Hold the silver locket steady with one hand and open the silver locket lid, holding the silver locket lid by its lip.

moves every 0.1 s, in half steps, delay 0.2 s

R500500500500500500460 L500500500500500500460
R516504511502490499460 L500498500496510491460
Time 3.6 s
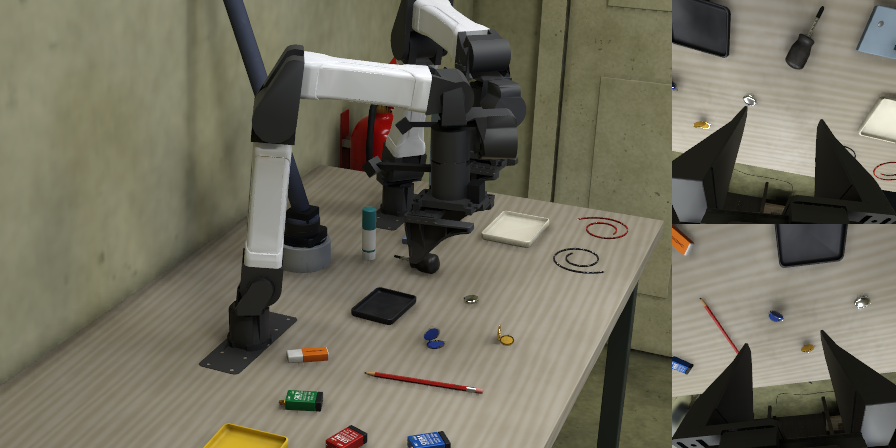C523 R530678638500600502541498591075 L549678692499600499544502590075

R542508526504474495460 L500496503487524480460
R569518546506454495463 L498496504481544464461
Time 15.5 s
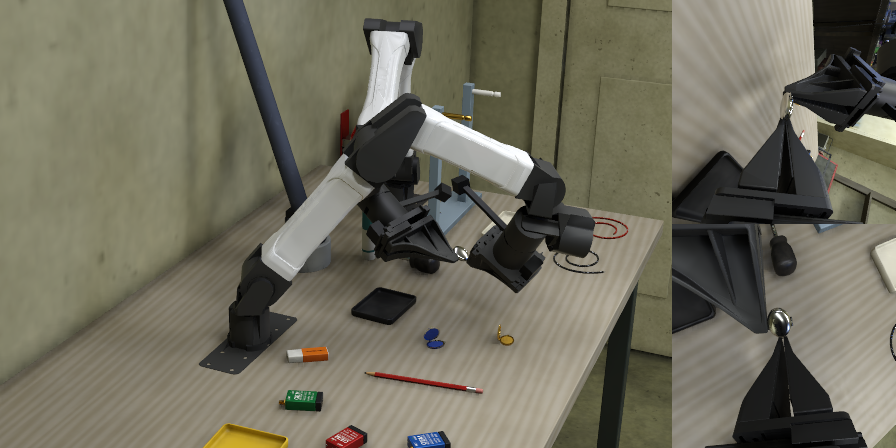C523 R554694669479573565571465562003 L551694668564552443523417449000

L515436479416454537500
L516438481414452539500
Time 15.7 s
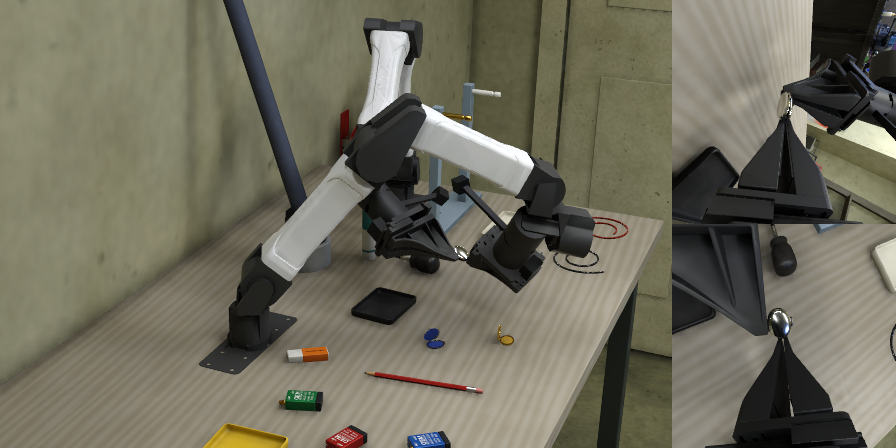C523 R554694669479573565571465562003 L551693667565550442531414460000

L518450491417450539500
L521462502420450537500
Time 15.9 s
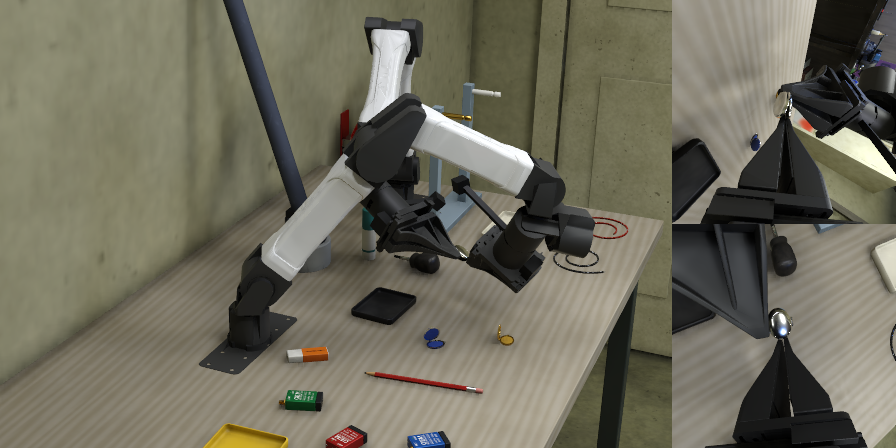C523 R554694669479573565571465562003 L552692667566548442539412472000

L522470513426450535500
L524476522433448534500
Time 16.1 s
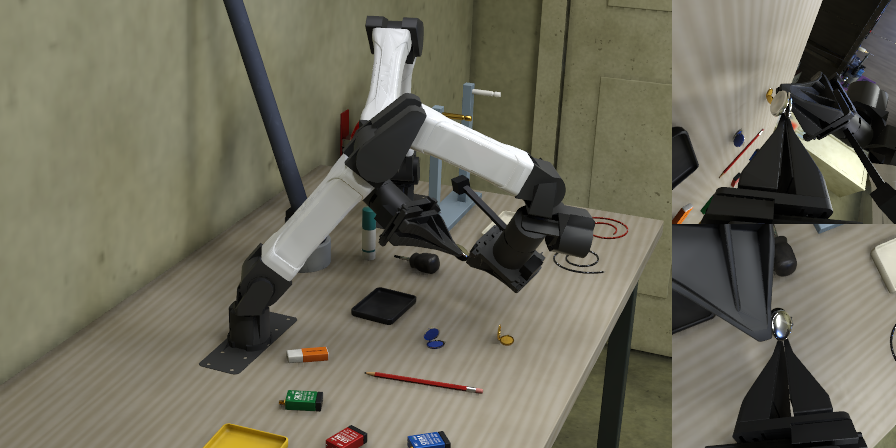C523 R554694669479573565571465562003 L552691667568545442548413489000

L523476525433448534500
L525476527433446534500
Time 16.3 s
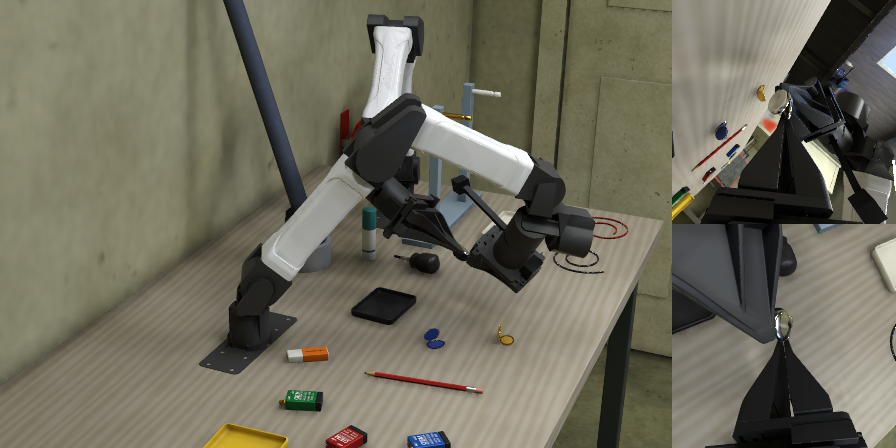C523 R554694669479573565571465562003 L553690667571541442556418511000

L526476528432446533500
L524478529432448533500
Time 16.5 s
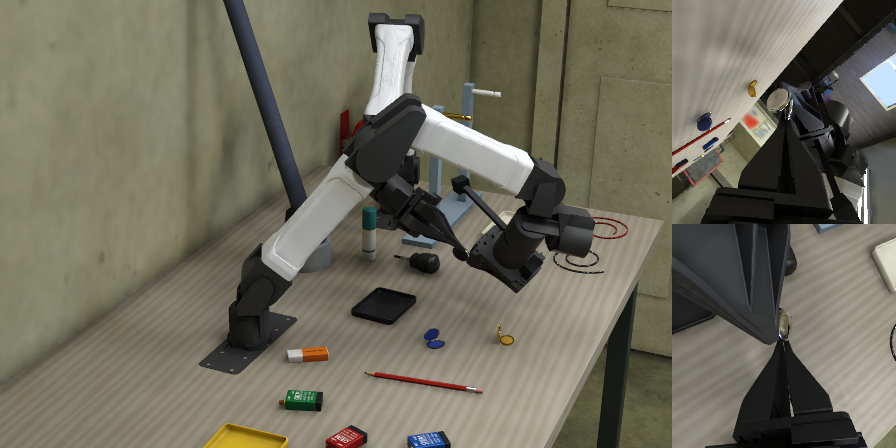C523 R554694669479573565571465562003 L554689667573539444561426528000

L523480531437450532500
L521482529441454528500
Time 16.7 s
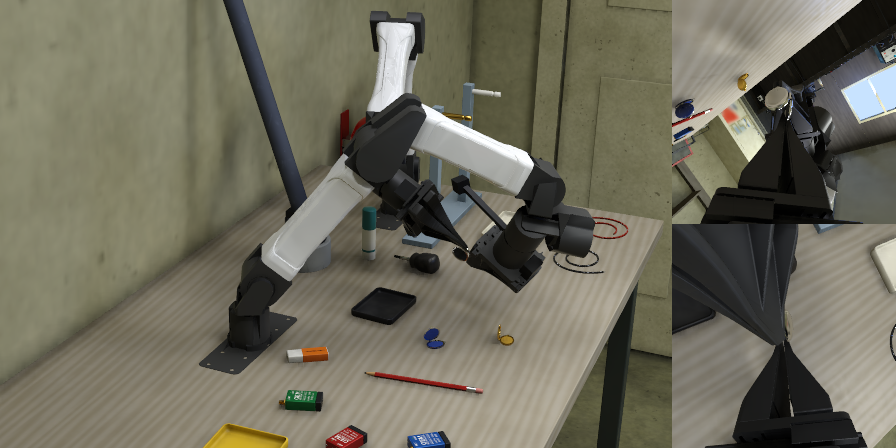C523 R554694669479573565571465562003 L555688668576537446563437545000

L519484529451460524500
L517486527460466517500
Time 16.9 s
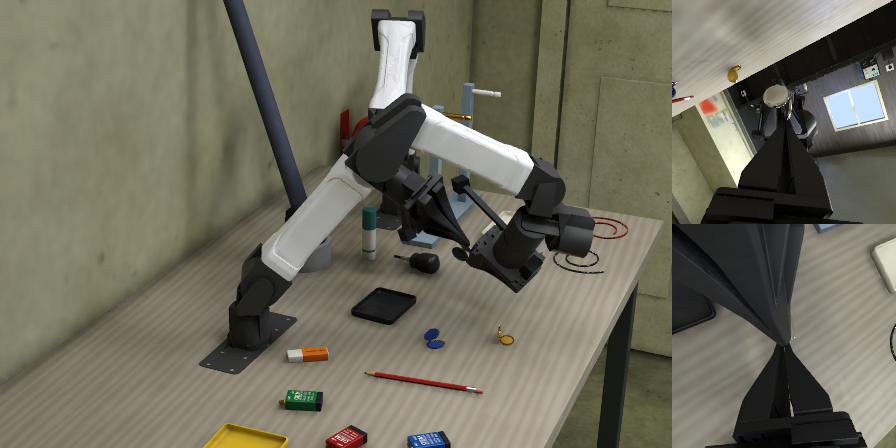C523 R554694669479573565571466562003 L556687669578535448562449559000

L515488524471476511500
L514490522482482506500
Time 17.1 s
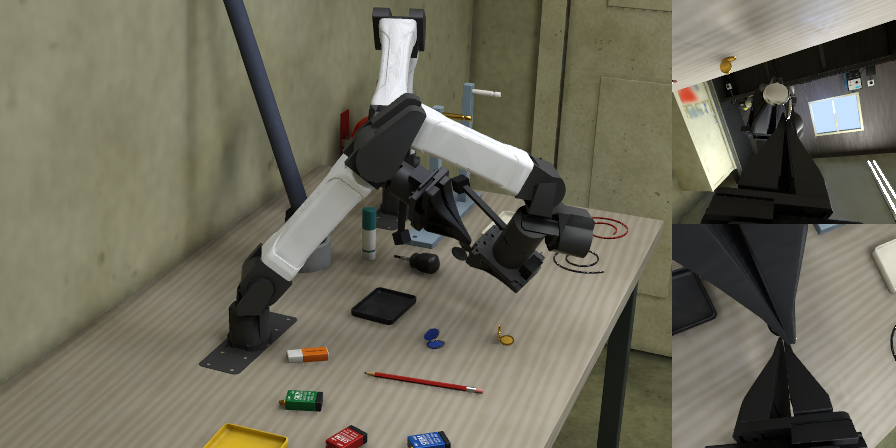C523 R553694669479573565571466562003 L557687669580534451560460569000

hold
hold
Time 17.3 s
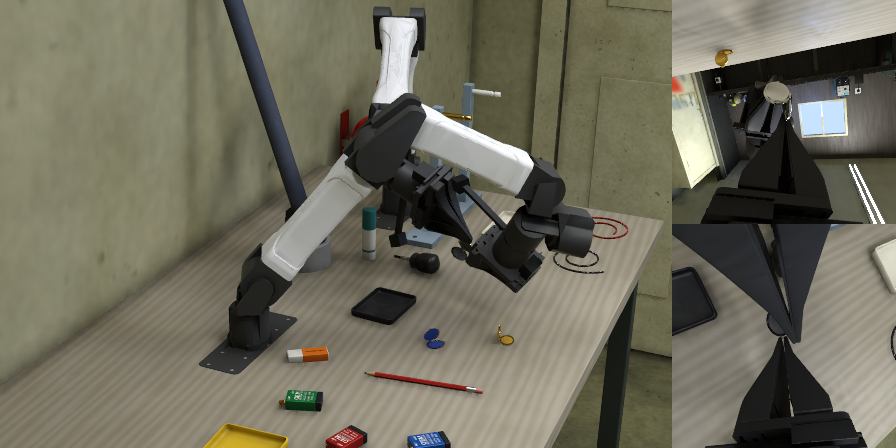C523 R553694669479573565571466562003 L557686670581534452558466574000

hold
L511492519497492500511
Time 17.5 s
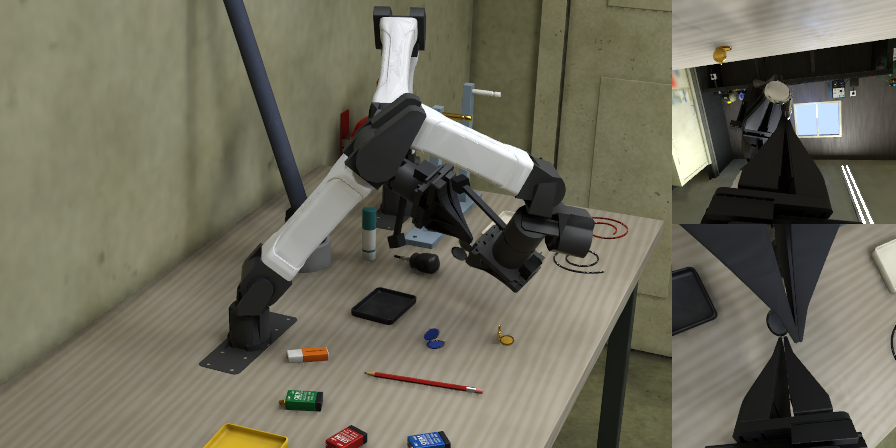C523 R553694669479573565571466562003 L557686670581533453557468576000

hold
hold
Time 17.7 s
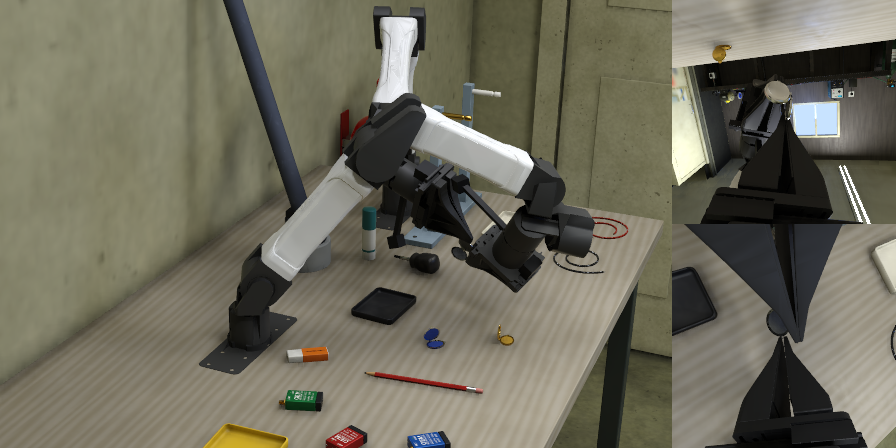C523 R553694669479573565571466562003 L557686670582533453557469576000

hold
L510488517
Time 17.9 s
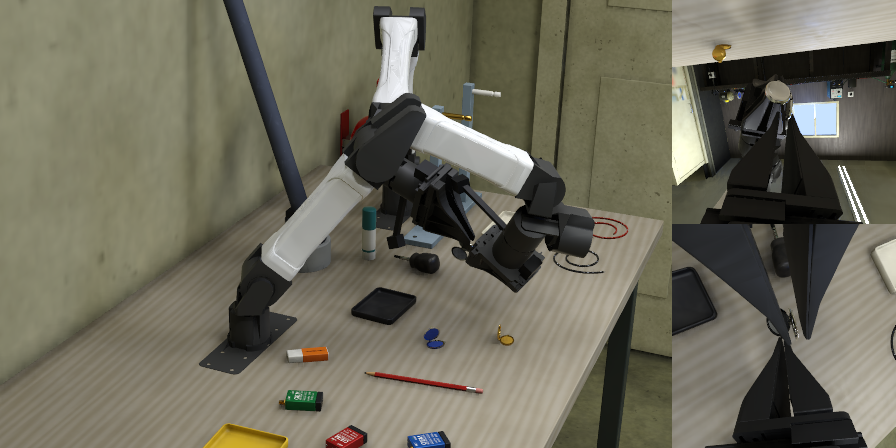C523 R553694669479573565571466562003 L557686670582533453557469576011

L503474508496496498500
L493456500493498498500
L481442501
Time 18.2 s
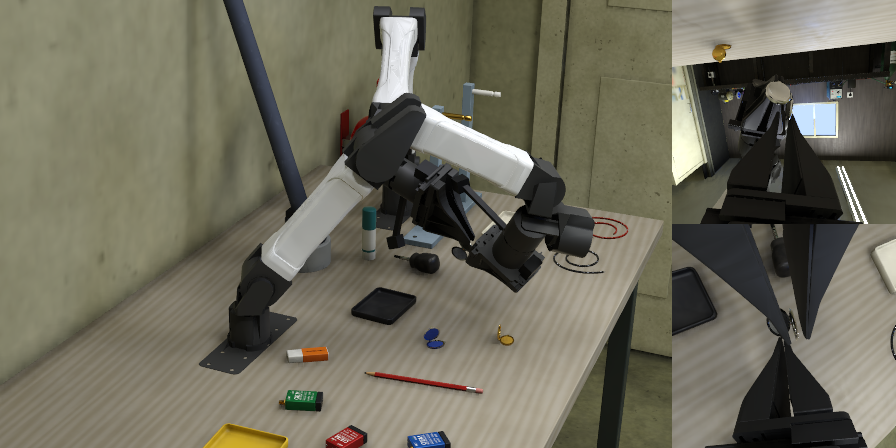C523 R553694669479573565571466562003 L557686670582533453557470577011

R507466502501502492500 L472430509495500496500
R513470500499500486500 L469438523507504490500
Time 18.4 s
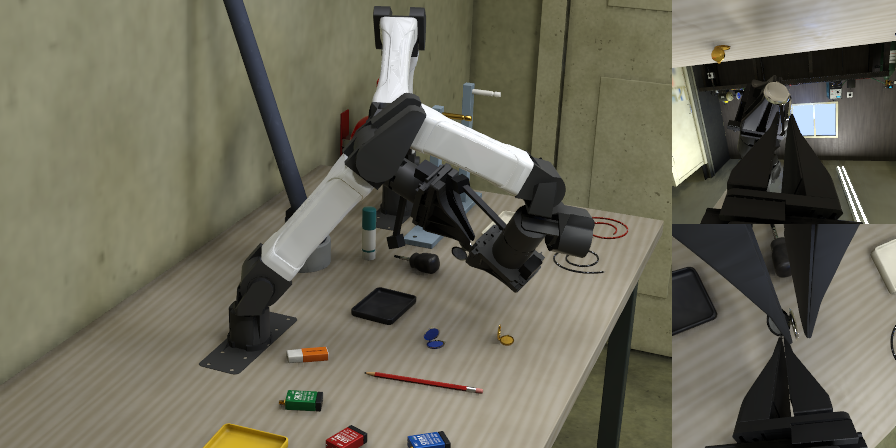C523 R553694669479573565571466562003 L557686671582534453557469576011

R517476500496494478500 L475452541523508481500
R520478497491482464500 L480450547534512472500
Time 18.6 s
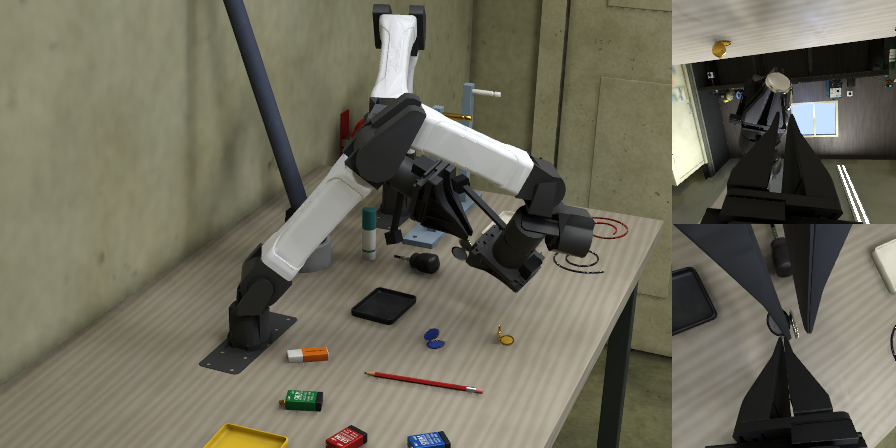C523 R553694669479573565571466562003 L554682670581533452558469576011

R522482493486466448500 L479438543539514466500
R524488489476442431500 L473430540544518462500
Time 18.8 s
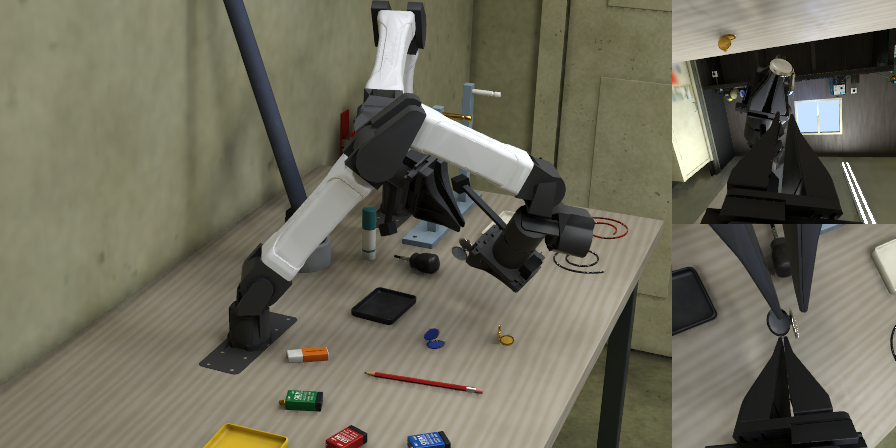C523 R554694669479573565570465562003 L552680673581532451558463572011

R522494489465420416500 L469428538544520462500
R512506486455402416500 L466432538545522464500
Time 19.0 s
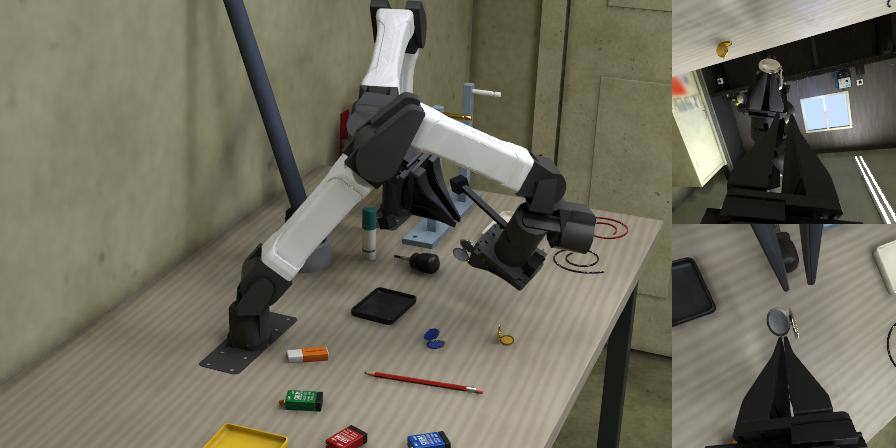C523 R554694668480576562565462566003 L551679675581531451558454567011

R505516479448390419500 L467442539545520464500
R507524472443384426500 L468452541544520465500
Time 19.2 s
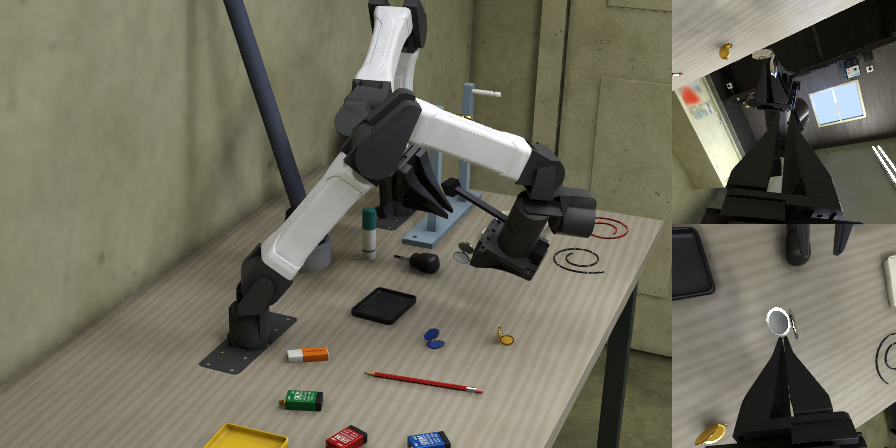C523 R554695669483582554546458578003 L547675676581530449558444559011

R517530470440380430500 L471458541542518466500
R527556473442374441500 L477462537535514469500
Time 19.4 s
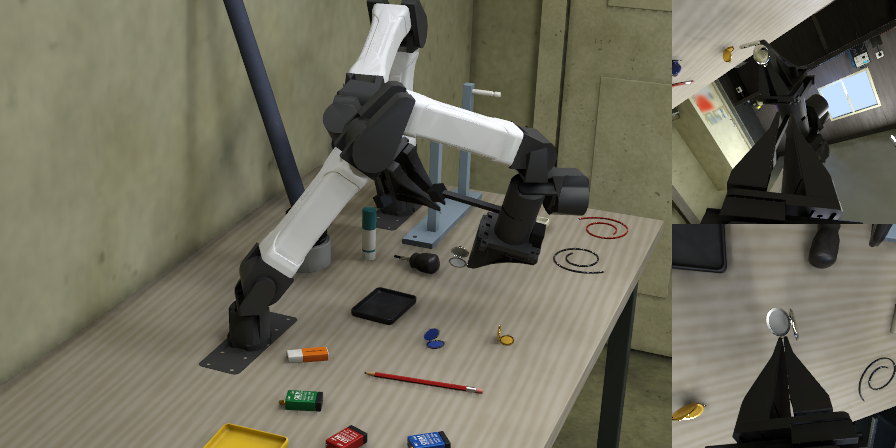C523 R552698669485591538512464593003 L544672679579529447557432547011

R531578477444372454500 L484460532525508474500
R532584489451378467500 L491462522515504479500
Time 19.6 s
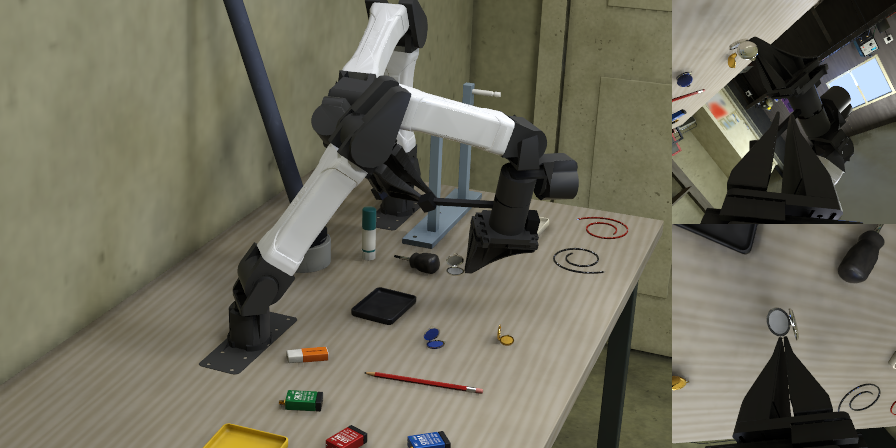C523 R552701669489597523482476595003 L541672681579529446554424537011

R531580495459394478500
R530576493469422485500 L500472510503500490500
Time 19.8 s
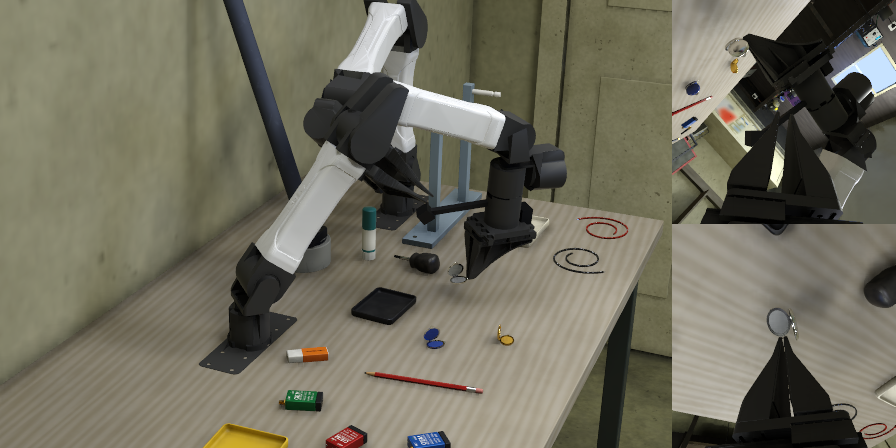C523 R553704669493599512460486591003 L540671682579529446552421533011

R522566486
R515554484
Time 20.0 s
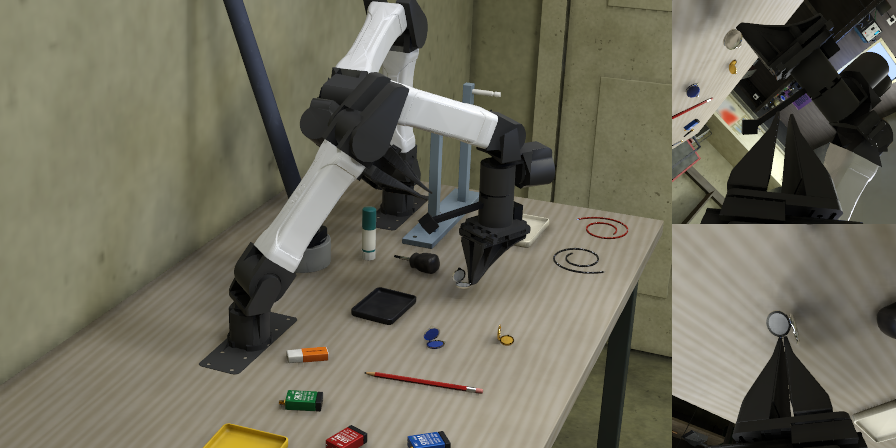C523 R554708671497600503439496579003 L540670683579528446550419531011

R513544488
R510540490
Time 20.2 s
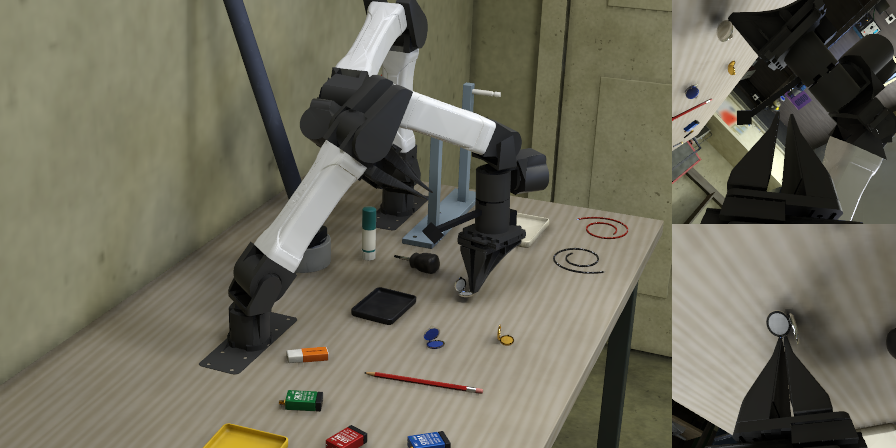C523 R555712670498600499430500572003 L540670683580528446549419531011

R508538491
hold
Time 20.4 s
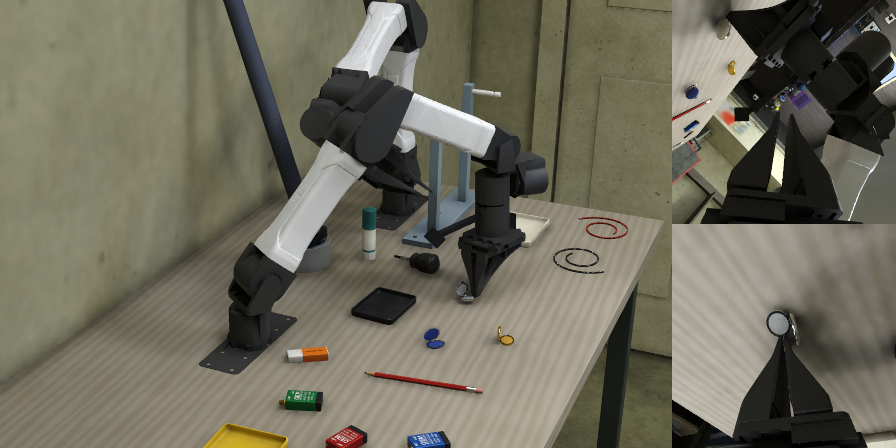C523 R556713670500600497428502570003 L540670683580528446549419531011

hold
R505534494494494499510
hold
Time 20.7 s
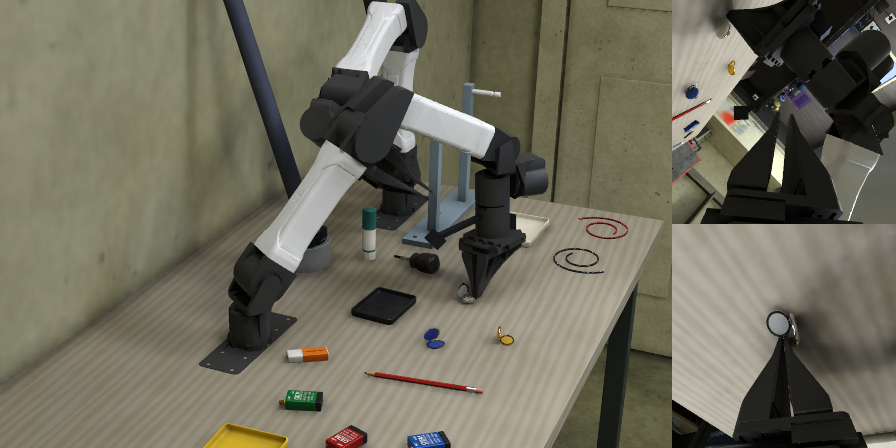C523 R556713669500600497428502569003 L540670683580528446549419531011

hold
hold
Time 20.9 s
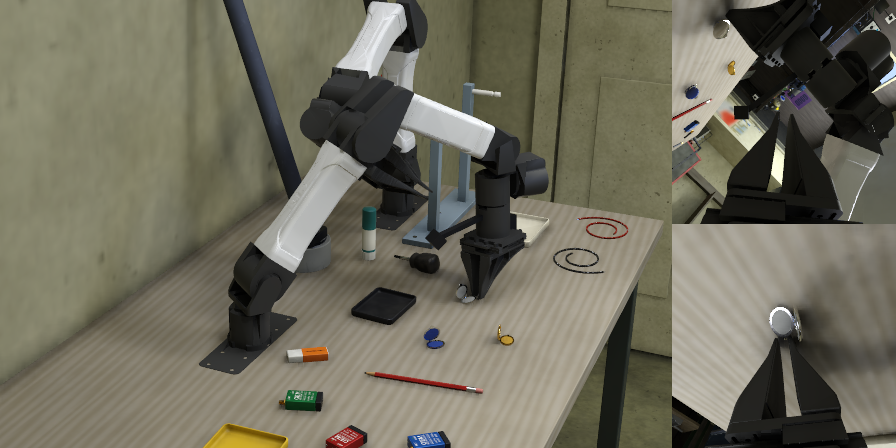C523 R557713669501600496428503569013 L540670683580528446549419531011

R502516506503496498500
R508484521514496492500
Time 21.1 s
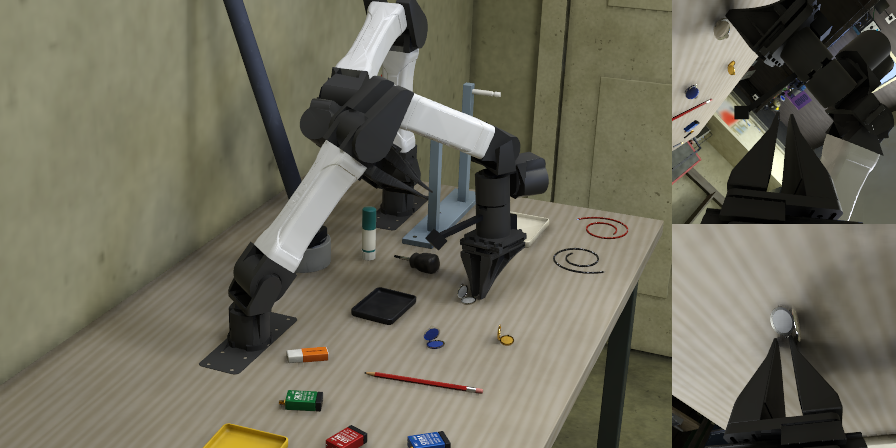C523 R557713669501600496428503569013 L540670683580528446549419531011

R511456529521498485500
R517432533523498478500
R523404531526496471500
R526382528525496467500
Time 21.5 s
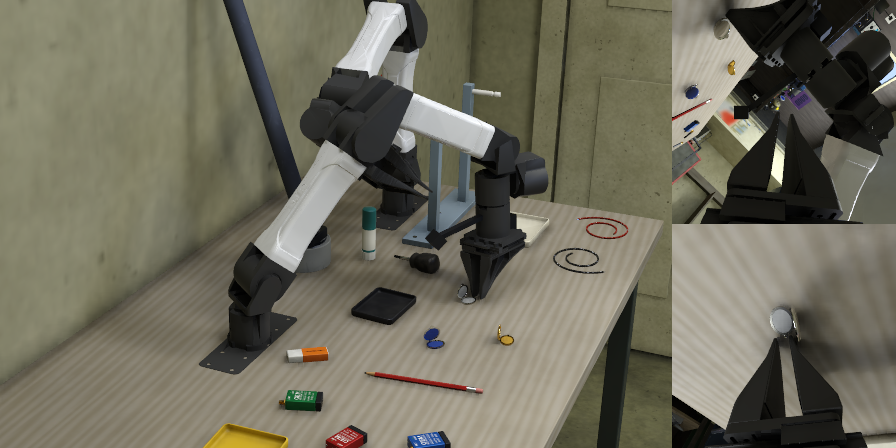C523 R556713670502600498428503569013 L540670683580528446549419531011

R522384523522496466500
R516402518519496471500
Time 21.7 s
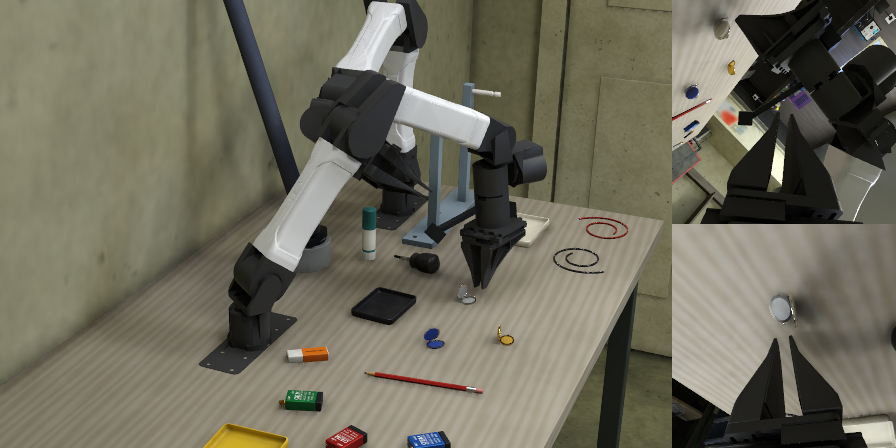C523 R558705671509599504428504569013 L540670683580528446549419531011

R512426516515496479500
hold
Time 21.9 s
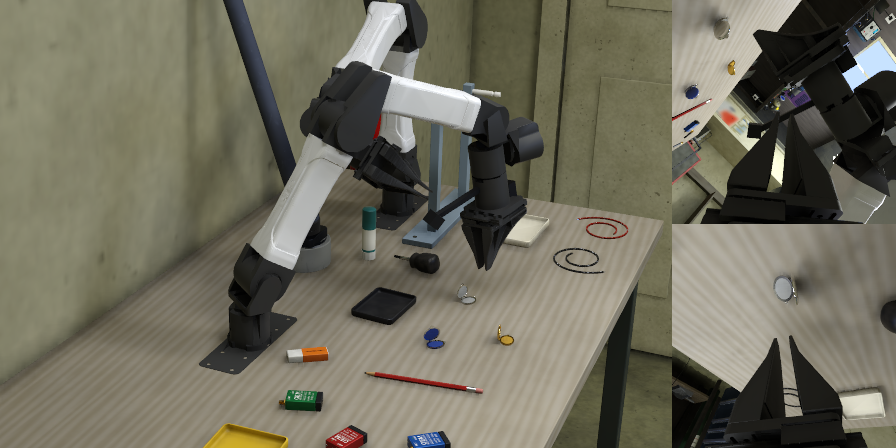C523 R559699672515599507428506569013 L540670683580528446549419531011

hold
R507476512508496491500
